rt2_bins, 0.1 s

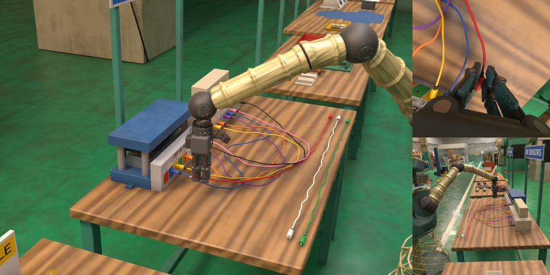R 915 -264 931, 0 1 -100, 52 85 1, 13. Base. Camera 1402 1055 1715, -32 -85 -42, -94 35 2

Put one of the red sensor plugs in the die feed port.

0 138 116 123 128 129 118 255 128 128 128
